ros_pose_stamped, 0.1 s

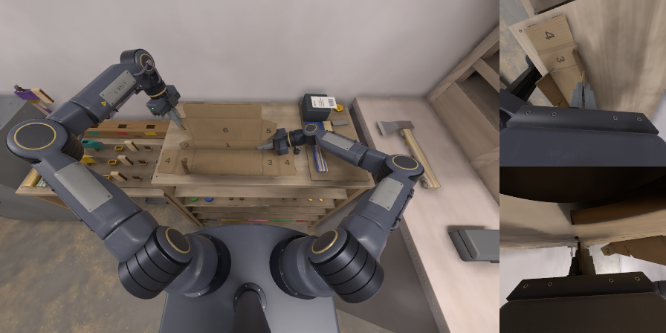R 529 -37 28, 0 92 -39, -100 1 1, 3. L 544 285 164, -10 -23 -97, 94 -34 -1, 2. Base. Head 1 60. Camera 40 2 692, 50 1 -87, 2 -100 0
right_pose: {position: {x: 0.5294, y: -0.0368, z: 0.0283}, orientation: {x: -0.586, y: 0.593, z: 0.391, w: 0.390}}
right_gripper: {position: 0.0027}
left_pose: {position: {x: 0.5444, y: 0.2850, z: 0.1636}, orientation: {x: 0.812, y: 0.570, z: -0.106, w: 0.068}}
left_gripper: {position: 0.0024}
base: {forward: 0.0000, left: 0.0000, turn_left: 0.000}
head: {pan: 0.016, tilt: 1.043}

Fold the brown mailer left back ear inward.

right_pose: {position: {x: 0.5294, y: -0.0339, z: 0.0268}, orientation: {x: -0.589, y: 0.595, z: 0.385, w: 0.388}}
right_gripper: {position: 0.0000}
left_pose: {position: {x: 0.5524, y: 0.2771, z: 0.1627}, orientation: {x: 0.875, y: 0.466, z: -0.117, w: 0.058}}
left_gripper: {position: 0.0001}
